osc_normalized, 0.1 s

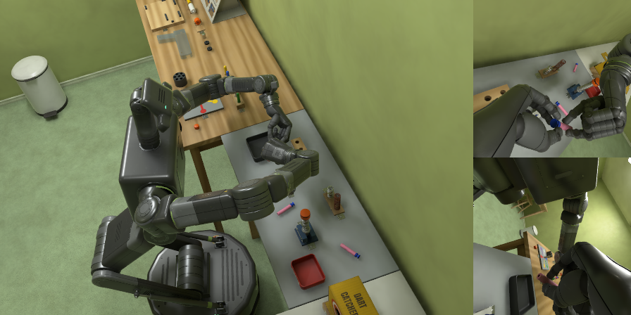R 396 79 167, -8 65 -76, -88 31 36, 1, tips 16 35 124, 16 58 126, 7 44 68, -10 41 61, -22 41 54. L 415 125 179, -44 -81 -39, -86 25 45, 10, tips 16 -33 124, 24 -58 126, 6 -58 126, -10 -40 66, -22 -39 60. Base. Camera 416 -1013 1466, -8 64 -76, 99 -3 -14

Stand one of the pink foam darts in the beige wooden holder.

[0.000, 0.000, 0.000, 0.000, 0.000, 0.000, 1.00, 0.000, 0.000, 0.000, 0.000, 0.000, 0.000, 0.000, 0.000, 0.000, 0.000, 0.000, 0.000, 0.000, 0.000, 0.000, 0.000, 0.000, 0.000, 0.000, 0.000, 0.000, 1.00, 0.000, -0.011, 0.006, 0.000, 0.008, 0.000, 0.000, 0.009, 0.000, 0.000, 0.000, 0.000, 0.000, 0.000, 0.000, 0.000, 0.000, 0.000]
